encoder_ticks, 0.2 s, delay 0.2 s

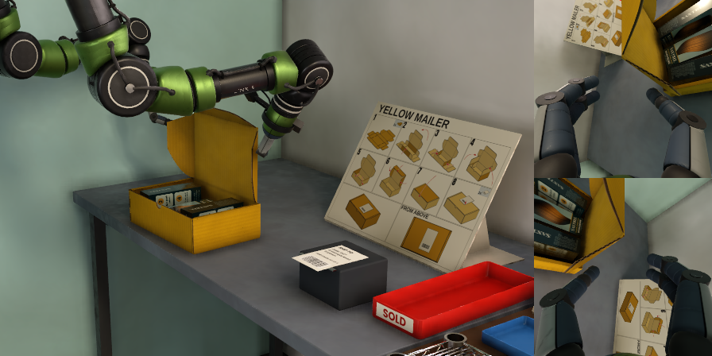R joints 15 13 86 31 -111 -43, 581 -181 1034, 44 74 -51, 70 7 71, 66, tips 0 -42 146, 12 41 147, -12 40 146. L joints 13 13 85 31 -111 -42, 582 167 1034, 43 -75 -50, -70 7 -71, 65, tips 0 42 146, 12 -41 147, -12 -40 147. Torso joints 801. Base. Camera -445 -1479 1398, 59 76 -27, 79 -61 0
2218,2194,3024,2396,783,1559,66,0,-42,146,12,41,147,-12,40,146,2201,2195,3019,2404,787,1570,65,0,42,146,12,-41,147,-12,-40,147,801,0,0,2048

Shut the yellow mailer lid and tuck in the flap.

2198,2195,3013,2401,787,1564,66,0,-42,146,12,40,147,-12,40,147,2172,2187,3022,2411,784,1596,65,0,42,146,12,-41,147,-12,-40,147,801,0,0,2048
